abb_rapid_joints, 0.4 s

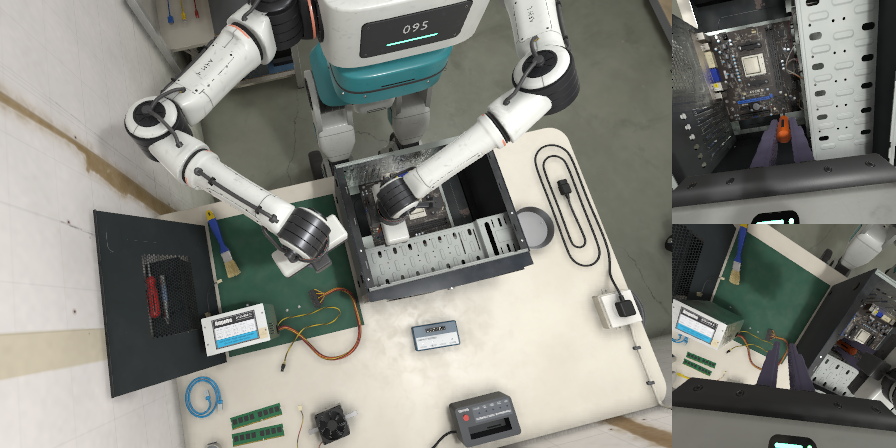R joints 103 52 -96 95 99 -94 24, 484 -281 982, 0 0 -100, -34 94 0, 16. L joints 106 -14 -123 71 -61 63 162, 434 -106 854, 0 0 -100, 100 -2 0, 20. Torso joints 347. Base. Camera 609 -260 1802, -22 5 -97, 25 97 -1
T_ROB_R: MoveAbsJ [103.3,51.7,-95.7,95.0,98.6,-93.9,23.5], vmax, fine, tool0;
T_ROB_R: g_MoveTo 15.7;
T_ROB_L: MoveAbsJ [105.7,-14.1,-122.6,70.9,-60.8,62.7,161.9], vmax, fine, tool0;
T_ROB_L: g_MoveTo 20.2;
Set_torso [346.9];
Set_base [0.0,0.0,0.0];

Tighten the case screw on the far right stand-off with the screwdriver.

T_ROB_R: MoveAbsJ [103.2,51.7,-95.7,95.0,98.6,-93.9,23.5], vmax, fine, tool0;
T_ROB_L: MoveAbsJ [102.6,-12.4,-119.0,71.0,-66.1,65.2,126.7], vmax, fine, tool0;
T_ROB_L: g_MoveTo 0.0;
Set_base [0.0,-0.1,0.0];
